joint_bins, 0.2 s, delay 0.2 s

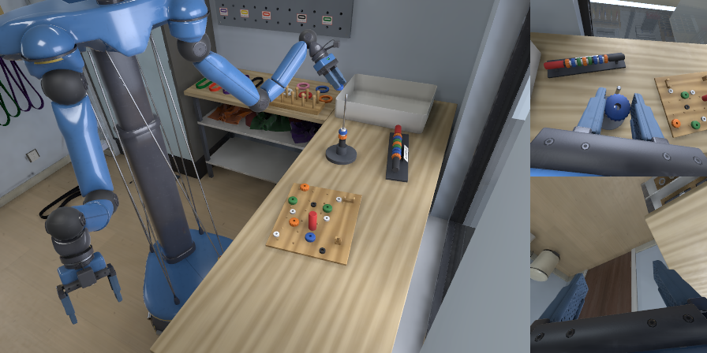R joints 23 20 110 0 -108 -23, 548 -417 241, 35 -15 -93, 3 99 -15, 94. L joints 81 34 101 44 -108 135, 309 726 356, 69 15 -71, 21 -98 0, 37. Torso joints 716. Base. Camera 1205 -366 1003, -62 47 -63, 64 77 -6

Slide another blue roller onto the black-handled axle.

128 128 128 128 128 128 255 119 131 121 123 135 130 73 128 128 128 128
